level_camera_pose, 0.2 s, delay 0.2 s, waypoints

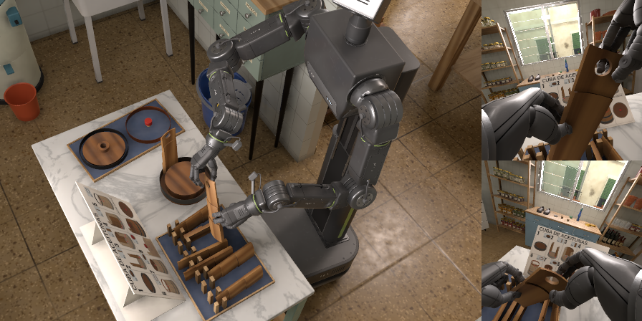R -30 1304 839, 15 91 -39, -92 -1 -40, 21, tips 13 21 104, 20 55 105, 5 56 105, -8 34 55, -17 33 50. L 7 1382 768, -53 81 26, 69 24 68, 4, tips 13 -29 104, 20 -46 105, 5 -45 105, -8 -35 47, -18 -35 43. Base. Camera 1637, 5 82 58, 100 -6 0
R492826460515591461408499460021t500500500i500500500m500500500r500500500l500500500 L502846442447581526569524568004t500500500i500500500m500500500r500500500l500500500 B500500500

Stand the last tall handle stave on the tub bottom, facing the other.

R493829458515591461408499461003t500508500i500489500m500489500 L502845442446580526570525567000t506455467i494525485m497525480r500499499
